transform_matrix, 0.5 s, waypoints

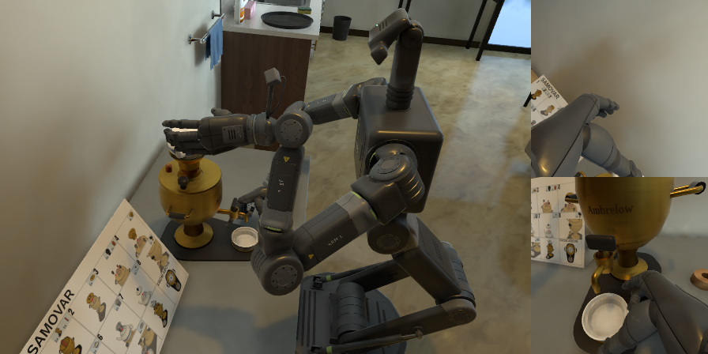R 391 70 53, 1 66 -75, 100 0 1, 70, tips 15 -11 123, 15 104 124, 6 44 74, -10 40 66, -21 39 60. L 492 244 515, 73 -64 -24, -66 -75 0, 96, tips 15 12 123, 21 -106 124, 4 -106 125, -13 -107 122, -28 -104 102. Base. Camera 274 960 921, 6 -80 -60, -99 -12 6
right matrix: -0.007 1.000 0.006 0.391 0.748 0.001 0.664 0.070 0.664 0.009 -0.748 0.053; gripper: 0.070; thumb: 0.015 -0.011 0.123; index: 0.015 0.104 0.124; middle: 0.006 0.044 0.074; ring: -0.010 0.040 0.066; little: -0.021 0.039 0.060
left matrix: 0.175 -0.658 0.733 0.492 -0.159 -0.753 -0.638 0.244 0.972 -0.005 -0.237 0.515; gripper: 0.096; thumb: 0.015 0.012 0.123; index: 0.021 -0.106 0.124; middle: 0.004 -0.106 0.125; ring: -0.013 -0.107 0.122; little: -0.028 -0.104 0.102
base: 0.000 0.000 0.000

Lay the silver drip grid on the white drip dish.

right matrix: -0.008 1.000 0.005 0.390 0.748 0.003 0.664 0.037 0.664 0.009 -0.748 0.090; thumb: 0.015 -0.011 0.124; index: 0.015 0.104 0.125
left matrix: 0.175 -0.658 0.733 0.491 -0.161 -0.753 -0.638 0.243 0.971 -0.006 -0.238 0.515
